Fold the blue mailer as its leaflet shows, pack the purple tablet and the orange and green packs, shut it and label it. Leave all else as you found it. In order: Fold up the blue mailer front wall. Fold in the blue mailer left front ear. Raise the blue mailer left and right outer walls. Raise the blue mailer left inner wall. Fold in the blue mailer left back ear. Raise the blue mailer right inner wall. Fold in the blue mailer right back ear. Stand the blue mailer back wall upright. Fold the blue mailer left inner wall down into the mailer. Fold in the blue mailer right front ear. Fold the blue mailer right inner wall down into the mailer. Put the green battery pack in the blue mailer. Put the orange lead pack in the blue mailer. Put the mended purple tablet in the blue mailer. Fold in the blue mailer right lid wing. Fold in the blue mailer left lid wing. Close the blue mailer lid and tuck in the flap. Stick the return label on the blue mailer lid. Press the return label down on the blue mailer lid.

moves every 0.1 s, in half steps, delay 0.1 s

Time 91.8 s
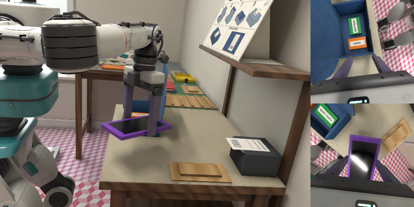C520 R493583426498600495568497427108e467519359 L490594522501596471400500498076e432539588

R448456596502448501500
R470466609502448501500
R490476616503450500500e543480605
R511492619503454500500e535484609
R526506618504458498500
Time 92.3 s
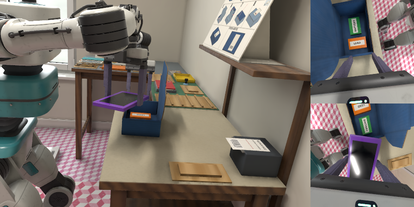C520 R481573452501600495594497466108e478513381 L490594522501596471400500498076e432538588

R537522613504466498500
R545536609505472496500
R551550601505478496500
R551556591505482496500
R541552569504488495500
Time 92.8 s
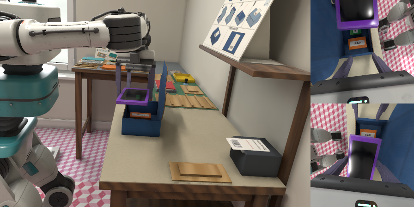C520 R490580482504600498600496496108e483516408 L490594522501596471400500498076e432538588

R530540547504494495500
R519522521
hold
R504500501
hold
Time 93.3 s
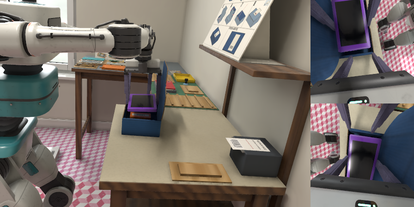C520 R496588493506600500600494503108e483521418 L490594522501596471400500498076e432538588

R504502501
R502518504e500502507
R503534507e499510504
R501540506e500516507
R500542503
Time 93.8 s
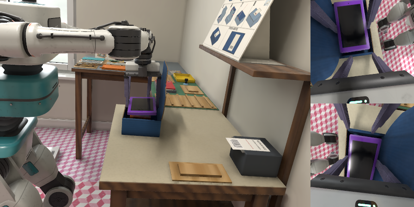C520 R496594493506600500600494502108e483523419 L490594522501596471400500498076e432539588

R502540501
R503540500
R502532501
R502524501500500500510
R502514501500500500505
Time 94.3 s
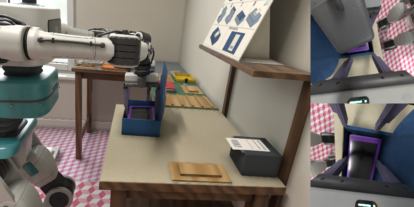C520 R496603494506600500600494502108e483528419 L490594522501596471400500498076e432539589

hold
hold
hold
hold
hold
